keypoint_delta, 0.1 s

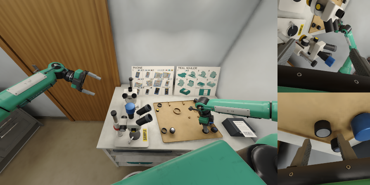R 491 636 319, 38 86 -33, 65 0 76, 53. L -270 364 451, 86 50 -3, 49 -83 25, 110. Base. Camera 691, 0 68 74, 100 0 0

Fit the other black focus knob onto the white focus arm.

R505523495499501500499501500 L500500500 B500500500
